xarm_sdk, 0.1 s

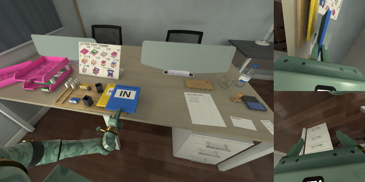R 169 -326 725, 41 0 -91, -2 100 -1, 110. L 487 274 828, 99 16 0, 0 0 100, 10. Base. Head 20 44. Camera 134 28 1404, 68 25 -69, 34 -94 0
right.set_servo_cartesian([169.4, -326.5, 724.8, -179.6, 24.4, -179.0])
right.set_gripper_position(850)
left.set_servo_cartesian([487.1, 274.3, 828.2, 90.2, 0.1, 99.4])
left.set_gripper_position(76)
base.move(0.0, 0.0, 0.0)
head.move(20.0, 44.0)

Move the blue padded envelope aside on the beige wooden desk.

right.set_servo_cartesian([169.2, -326.5, 724.8, -179.6, 24.4, -179.0])
left.set_servo_cartesian([483.2, 224.0, 825.7, 89.8, 0.1, 99.1])
left.set_gripper_position(58)
base.move(0.0, -0.2, 0.0)
head.move(19.9, 44.1)
